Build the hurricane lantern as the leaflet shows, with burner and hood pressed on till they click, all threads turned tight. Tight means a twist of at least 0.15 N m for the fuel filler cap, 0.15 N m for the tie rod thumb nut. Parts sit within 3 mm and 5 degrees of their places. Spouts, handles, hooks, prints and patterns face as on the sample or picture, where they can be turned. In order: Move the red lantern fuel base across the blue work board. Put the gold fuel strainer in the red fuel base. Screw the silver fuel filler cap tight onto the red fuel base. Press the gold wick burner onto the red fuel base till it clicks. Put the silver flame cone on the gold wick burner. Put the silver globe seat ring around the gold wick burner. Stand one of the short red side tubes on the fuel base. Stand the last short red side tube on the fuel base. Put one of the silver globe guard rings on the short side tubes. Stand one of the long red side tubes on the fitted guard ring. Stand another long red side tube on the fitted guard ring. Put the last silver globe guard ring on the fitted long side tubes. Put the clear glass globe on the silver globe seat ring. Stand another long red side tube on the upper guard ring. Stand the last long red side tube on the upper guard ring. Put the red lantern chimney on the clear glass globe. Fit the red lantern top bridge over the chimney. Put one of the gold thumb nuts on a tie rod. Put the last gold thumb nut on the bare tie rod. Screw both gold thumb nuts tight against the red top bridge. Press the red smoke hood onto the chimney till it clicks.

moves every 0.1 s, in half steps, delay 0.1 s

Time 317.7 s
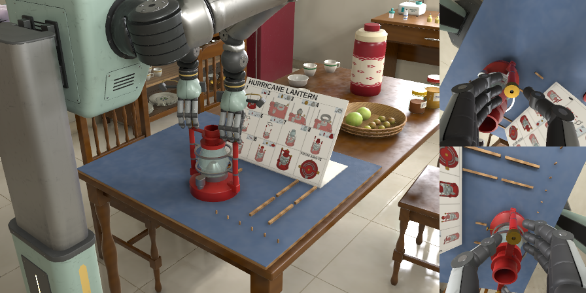C526 R511657590500600500470500405035t500473645i523524646m500525646r477525646e541538540 L477656618501600500502500600035t500527645i523475647m500475646r477475647e416556647

R496498498500388500500e502510500 L498500498500386500500e504498500
R496498498500386500500 L498498498500386498500
R498500498500386500500e502506500 L498498498500388498500e500500500
R498498498500386500500 L496500498500388500500e506496500
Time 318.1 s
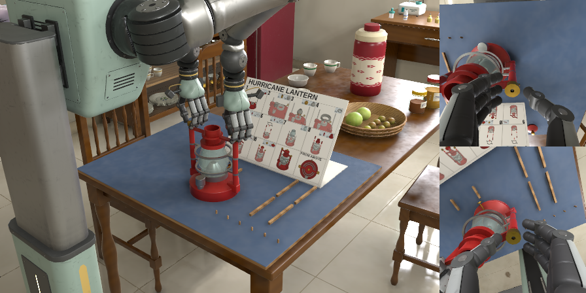C526 R511657590500600500554501416034t500473645i523524646m500525646r477525646e542539539 L477656618501600501424500565035t500527645i523475647m500475646r477475647e416556647

R498498496500386500500e500498500 L500498498500386500500
R498498496500388500500e500498500 L498498496500386500500e502500500
R498500498500388500500 L498498496500386500500e502498498
R500500498500396500500 L500500498500396500500
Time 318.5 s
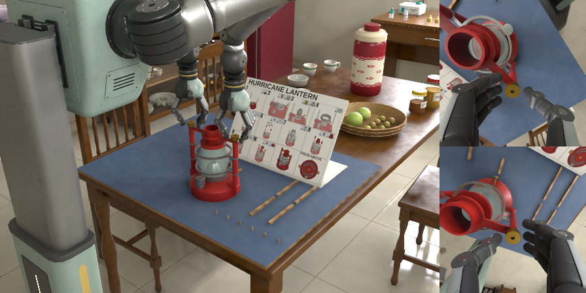C526 R511657589500600500599500487034t500473645i523525646m500525646r477525646e542538539 L477656618501600501401501484035t500527645i523475647m500475646r477475647e416556647

R500498498500436500500 L498500498500436498500
R498498498500478500500 L498500500500478498500
hold
hold
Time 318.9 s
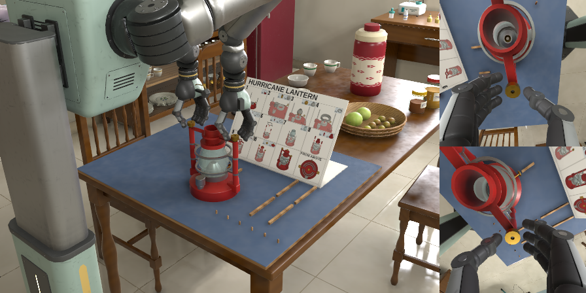C526 R511657589500600500593500536034t500473645i523525646m500525646r477525646e540535541 L477657618501600501421501439035t500527645i523475647m500475646r477475647e415558647

Rt500507500i500490500m500493500r500491500
Ri500488501r500488501
Ri500488501r500488501 L498498498
Ri500490500r500489500
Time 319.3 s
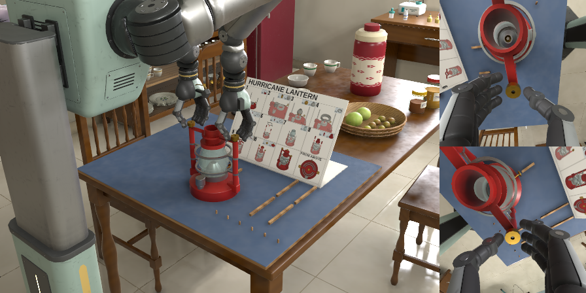C526 R511657589500600501593500536026t500477645i523518647m500521647r477519647e540535541 L477657618501600500421501439035t500527645i523475647m500475646r477475647e415558647

Rm500498500r500493499
Rt500503500m500497500 L498498498
Rm500496500
Rt500504501m500495500
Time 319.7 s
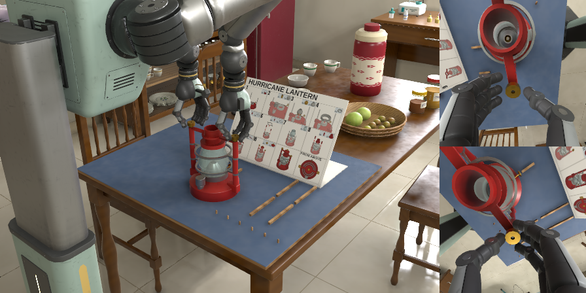C526 R511657589500600501593500536021t500480646i523508647m500518648r477508647e540535541 L477656618501600500421501439035t500527645i523475647m500475646r477475647e415558647

Rt500505500m500494499
R498500498m500494498
Rt500505498m500494497
hold
Lt500493500i500509500m500507500r500509500
Li500513501r500512501
Lt500494500i500513500m500506500r500513500
Li500511499r500511499
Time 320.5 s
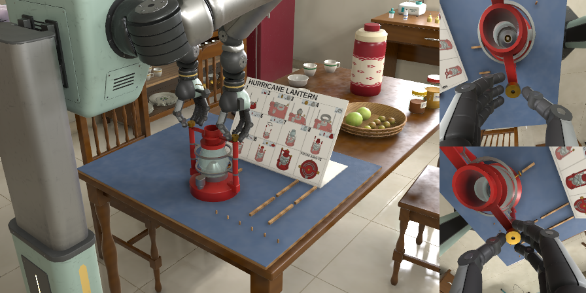C526 R511657589500600501593500536020t500481645i523508647m500519647r477508647e540535541 L477657618501600500421501439024t500522645i523483648m500480647r477483647e415558647

Lt500498500i500507499r500507499
Lt500497500m500502500
Lt500496500m500504500
Lt500495500
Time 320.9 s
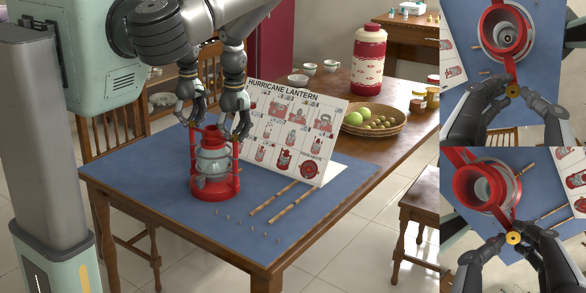C526 R511657589500600501593500536020t500481645i523508647m500519647r477508647e540535541 L477656618501600500421501439021t500520645i523492647m500481647r477492646e415558647

Lt500495499m500505499
Lm500506498
Lt500495498m500506497
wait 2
R498500500500546500500 L498500498500548500500e510486500
R496500502500596500500 L498500498500596500500
R498500500502612500500 L498500498500610500500
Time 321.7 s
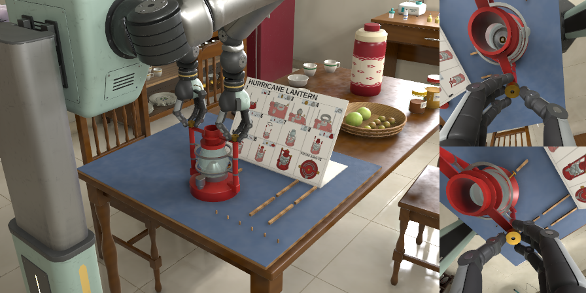C526 R511657589500600500599500512020t500481645i523508647m500519647r477508647e540536541 L477657618501600500408501461020t500519645i523492646m500481646r477492646e416557647

R498500500502612500500 L498500498500612502500e512474496
R498500500500612500500 L498498498500614500500
R498500500500614500500 L500500498500614500500
R498498500500614500500 L498500496500614500500e512478492
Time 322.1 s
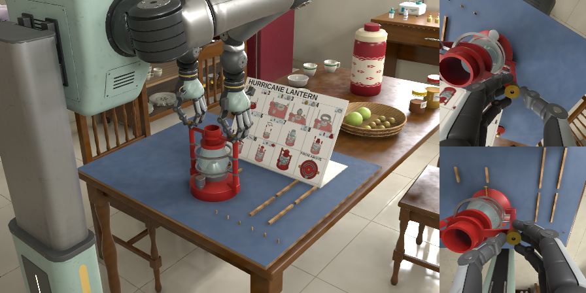C526 R511657590500600501574501433020t500481645i523508647m500519647r477508647e544543538 L477657618501600500410501544020t500519645i523492646m500481646r477492646e417551646

R498498500500614500500e506526494 L498498498500614500500
R498500500500614500500 L498498498500614500500
R498500500500614500500 L498500498500614500500e514474490
R498498500500612500500 L498500496500614500500
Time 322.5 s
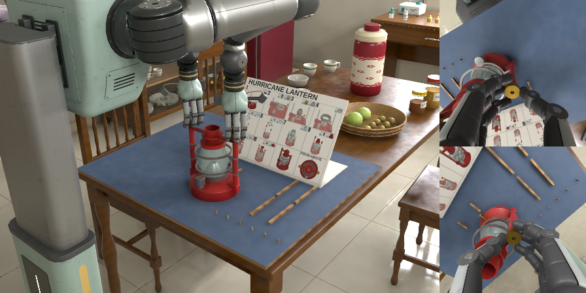C526 R511657590500600501497501400020t500482645i523508647m500520647r477508647e546549536 L477657618501600500475500597020t500519645i523492646m500481646r477492646e420546645

R498498500500614500500 L498498496500614500500
R498500498500614500500e504522494 L498500496500614500500e516472486
R498500498500614500500 L498500498500614500500t500500499m500501501
R496498498500616500500 L498498498500614500500e508494494
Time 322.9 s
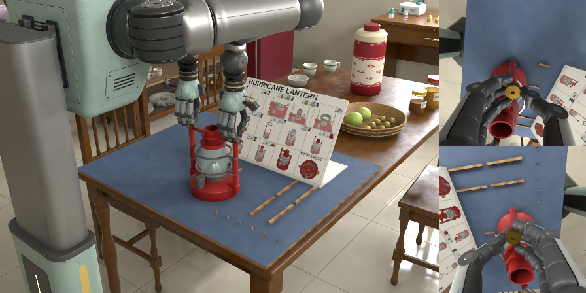C526 R511657590499600501422500437020t500482645i523508647m500519647r477508647e547554534 L477657618501600500557499582020t500519645i523492646m500482646r477492646e423539642

R496500498500616500500e500510500 L498500498500616500500m500502501
R496500498500614500500e498498502 L498500498500614500500e502504500
R496500498500614500500 L498498498500614500500t500497499m500504499e494514506
R496498498500614500500e498500502 L496500500500614500500t500496500m500505498e496510504
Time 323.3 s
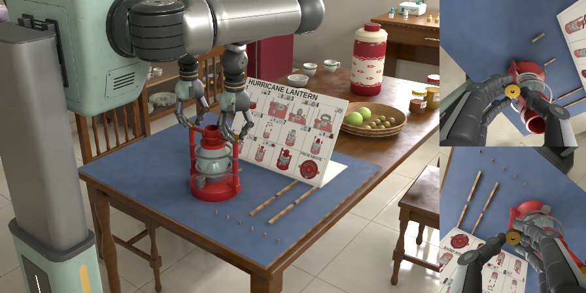C526 R511658589500600501402499519020t500481645i523508647m500519646r477508647e548556533 L477657618500600500600500510022t500521645i523492646m500481648r477492646e424537641

R496498498500614500500 L498498502500614498500e500502500
R496500498500612500500e500508500 L498500500500614498500e500498500
R496500498500614502500e498498504 L498498498500614500500e504502498
R496500498500614502500 L498498498500612500500e504500498
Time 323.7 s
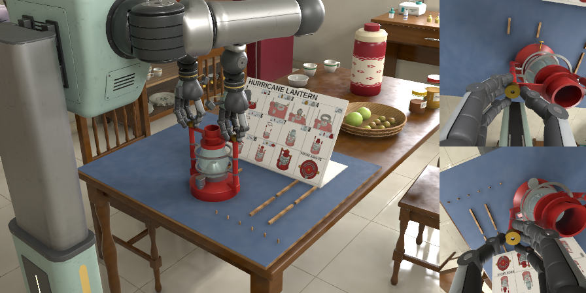C526 R511657589500600501451499587020t500481645i523508647m500518646r477508647e548557533 L477657618501600500571500430021t500520645i523492646m500481647r477492646e423538641

R496498500500614500500e498502504 L498500498500614500500e502502500
R496498500500612500500e498498506 L498498498500614500500e504500498
R494500500500606500500 L498500498500608500500
R496500498500568500500 L498500498500566500500
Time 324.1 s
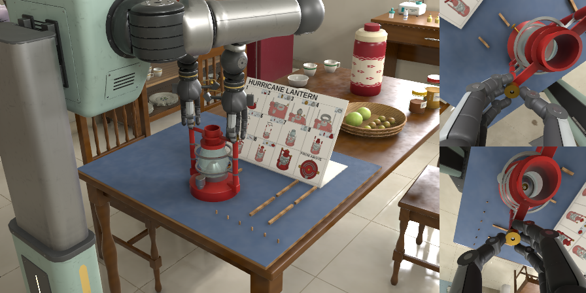C526 R511657589500600501533499594020t500481645i523508647m500518646r477508647e548557533 L477657618500600500494500400021t500519645i523492646m500481647r477492646e424538641

L498498498500524500500
R496498498500504500500
hold
hold
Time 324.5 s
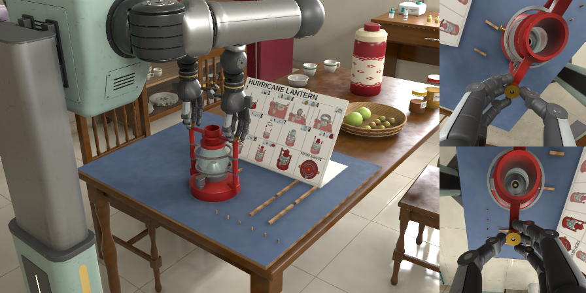C526 R511658589500600501552500586020t500481645i523508647m500519646r477508647e548559532 L477657618500600500474500403021t500519645i523492646m500481647r477492646e425536640

R498498500500498500500t500499500m500499500 L498498498500498498500t500501500m500501499
Rt500499500 Lt500501500m500501500
R496498500500498500500m500501500 L498500498500498500500m500501500
R498498498500490500500i500501500r500501500 L498500498500490500500i500499500m500499500r500499500
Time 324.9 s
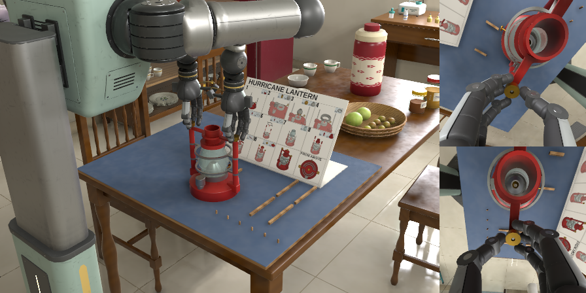C526 R511657589500600501551500586022t500480645i523508647m500519647r477508647e548558533 L477657618501600500476500403023t500520645i523492646m500480647r477492646e424536641

R500498498500452500500t500499500i500502500m500501500r500502500e498486508 L500498498500452500500t500501500i500498500r500498500
R502498496500412500500m500501500 L500496500500412500500m500499500
R500498496500392500500t500497500i500504500m500503500r500504500 L498496500500392500500t500503500i500496500m500497500r500496500
R500498498500388500500t500494500i500509500m500507500r500509500e494474510 L498498500500388500500t500507500i500491500m500494499r500491500
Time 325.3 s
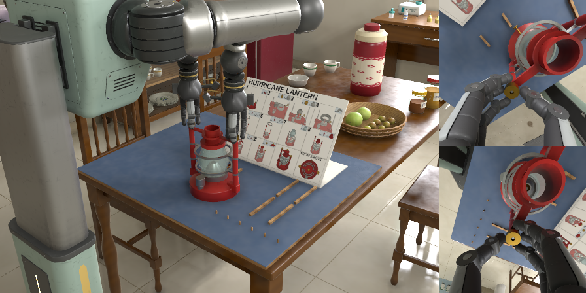C526 R511657589499600500507500600025t500479646i523510647m500521647r477510647e548556533 L477657618501600500521500402025t500521645i523490646m500478648r477490646e423539642

R500498498500388500500t500492500i500514500m500509500r500514500 L500498500500388500500t500509499i500485500m500493499r500485500
R502498498502388500500t500495500i500513500m500506500r500512500 L498498500500388500500t500506499m500496499
R500498498500388500500t500498499i500508500m500502500e494476508 L498500498500388500500t500502500m500499500
R500498498500388500500t500501499m500499500 L500498498500388500500t500499500m500502500e496524504
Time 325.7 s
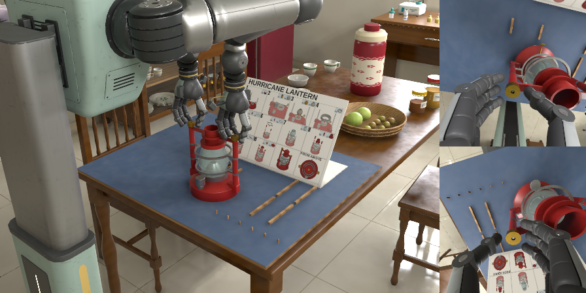C526 R511657589500600501422499563039t500472645i523524647m500529647r477524647e546549535 L477657618501600500592499462038t500528645i523476647m500472647r477476646e419547645

R498498500500386500500m500497500 L500498500500384500500m500503500
R498498500500388500500 L498498500500388500500
R500498500500388500500m500497500e488472512 L498500498500388500500
R500498500500388500500 L498498498500388500500
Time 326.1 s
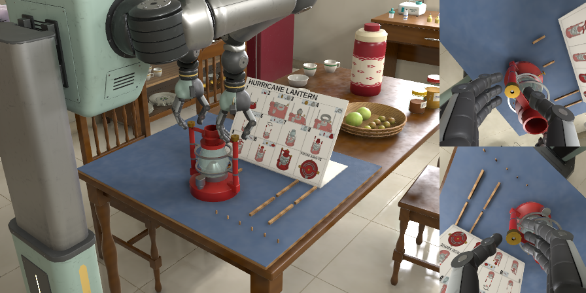C526 R511657589499600500400499492036t500473645i523525647m500527647r477525647e545545537 L477657618501600500593499536035t500527645i523475647m500475647r477475646e417551646

R498498500500386500500 L498498498500386500500e498522504
R496498498500384500500 L498498500500386500500
R498498498502388500500e496496504 L498500498500388500500e502504500
R498500498502388500500e500504500 L498500498500388500500e504498498
